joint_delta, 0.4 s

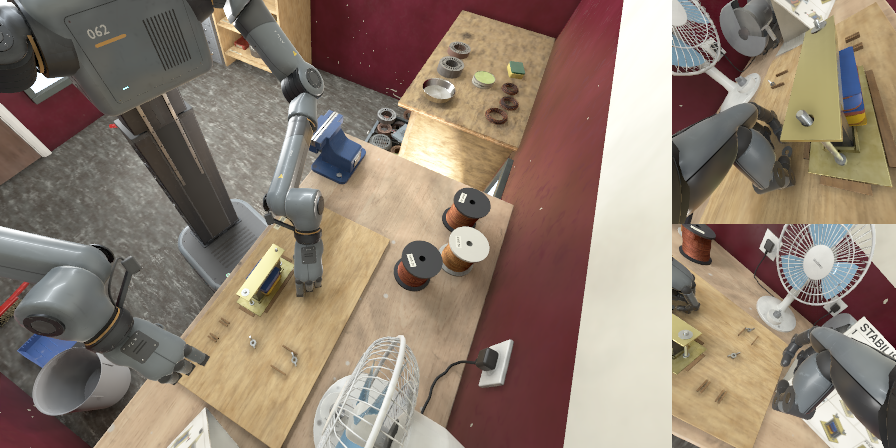R joints 53 86 -72 111 61 -36 39, 603 -316 165, 0 0 -100, 97 26 0, 10, tips 17 28 107, 26 65 109, 6 44 75, -13 40 66. L joints 40 23 -59 79 33 -46 22, 609 -29 11, 1 -1 -100, -77 64 -2, 8, tips 17 -29 107, 25 -63 109, 6 -44 75, -13 -40 67. Torso joints 788. Camera 840 -206 790, -32 40 -86, 72 69 5

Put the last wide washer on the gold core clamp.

Rt500500500i500500500m500500500r500500500 L500500500499500500500494t500497500i499507500m500500500r500500500
